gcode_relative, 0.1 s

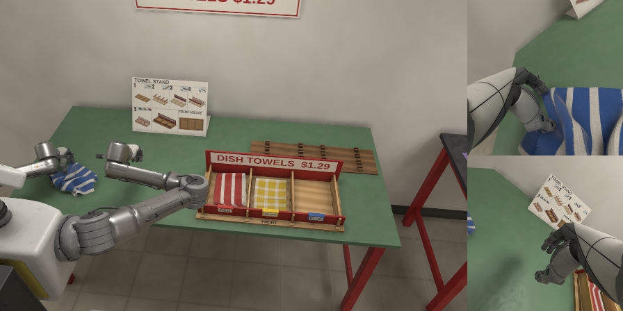R 620 -133 194, 6 0 -100, 100 -1 6, 50, tips 13 18 134, 25 83 135, 7 84 135, -11 84 131. L 727 260 28, 0 1 -100, -99 -17 0, 67, tips 12 -9 134, 25 -92 136, 7 -92 135, -11 -43 72. Base. Camera -464 -684 1363, 71 7 -70, 11 -99 1

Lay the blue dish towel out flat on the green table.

T1 G91 G1 X0.0 Y0.0 Z0.0 A0.0 B0.0 C0.0 S49.8
T2 G91 G1 X0.1 Y0.0 Z-2.9 A0.0 B-0.4 C-0.3 S67.2
